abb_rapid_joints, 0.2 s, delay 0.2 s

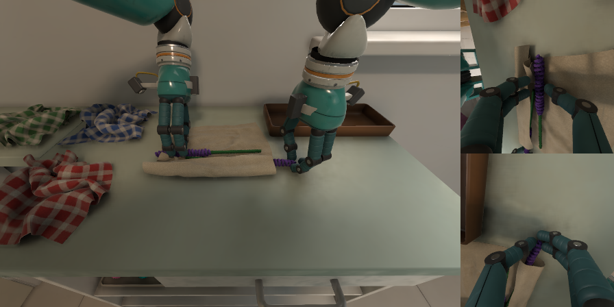R joints 78 47 -83 100 78 -74 -131, 432 -127 819, 1 0 -100, -93 -38 -1, 4, tips 0 -10 144, 12 8 145, -12 14 147. L joints 86 26 -92 51 -66 90 38, 460 101 825, -47 1 -88, 88 -1 -47, 22, tips 0 20 145, 12 -19 147, -12 -19 147. Torso joints 486. Base. Head 0 42. Camera 192 0 1049, 74 0 -67, 0 -100 0
T_ROB_R: MoveAbsJ [77.8,47.3,-83.3,100.4,78.2,-73.5,-131.5], vmax, fine, tool0;
T_ROB_R: g_MoveTo 3.7;
T_ROB_R: Set_thumb [0.0,-10.0,144.4];
T_ROB_R: Set_index [11.5,7.7,145.0];
T_ROB_R: Set_middle [-11.5,14.0,146.8];
T_ROB_L: MoveAbsJ [85.8,25.8,-91.9,51.1,-65.7,90.3,37.7], vmax, fine, tool0;
T_ROB_L: g_MoveTo 21.9;
T_ROB_L: Set_thumb [0.0,20.0,145.1];
T_ROB_L: Set_index [11.5,-18.9,147.0];
T_ROB_L: Set_middle [-11.5,-19.2,146.6];
Set_torso [485.8];
Set_base [0.0,0.0,0.0];
Set_head [-0.1,42.0];

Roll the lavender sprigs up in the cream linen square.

T_ROB_R: MoveAbsJ [77.2,49.7,-83.1,101.5,78.3,-73.2,-132.7], vmax, fine, tool0;
T_ROB_R: g_MoveTo 0.0;
T_ROB_R: Set_thumb [0.0,-5.7,142.8];
T_ROB_R: Set_index [11.5,7.0,145.1];
T_ROB_R: Set_middle [-11.5,7.1,144.6];
T_ROB_L: MoveAbsJ [85.6,25.7,-91.9,50.9,-65.7,90.3,37.5], vmax, fine, tool0;
T_ROB_L: g_MoveTo 27.1;
T_ROB_L: Set_thumb [0.0,25.1,146.8];
T_ROB_L: Set_index [11.5,-18.7,146.7];
T_ROB_L: Set_middle [-11.5,-18.8,146.2];
